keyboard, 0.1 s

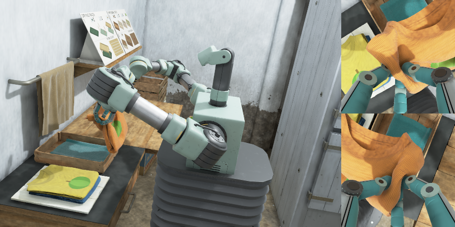R -215 533 1412, -44 89 -9, 22 20 95, 5, tips 0 -16 144, 8 1 147, -7 2 146. L -238 533 1255, -37 90 23, 20 -16 97, 4, tips 0 15 145, 5 -2 147, -9 0 147. Base. Camera 1593, 4 35 94, 99 -11 0

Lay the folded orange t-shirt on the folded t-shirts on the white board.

R> z21 L> z27 B 0 9 -0.1
